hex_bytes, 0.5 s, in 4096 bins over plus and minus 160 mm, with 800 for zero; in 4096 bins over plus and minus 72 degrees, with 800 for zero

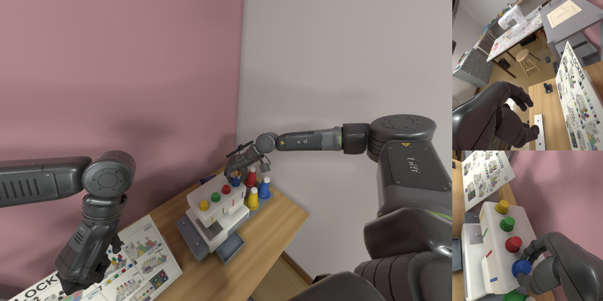R 41 510 413, 0 100 -1, -100 0 7, 20, tips 16 28 124, 24 62 126, 6 62 126, -10 43 56, -22 42 51. L -267 398 98, 0 100 0, 49 0 87, 35, tips 16 -22 124, 24 -71 126, 6 -72 125, -10 -40 66, -22 -40 59. Base. Camera 781, 0 64 77, 100 0 0

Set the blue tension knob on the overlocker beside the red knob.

8047F77D280B7FA4F3B8580273D82780E88181D8018818218008008008008008007F98007FE800800800A44800800800800800800800800800800800800800800800800800800
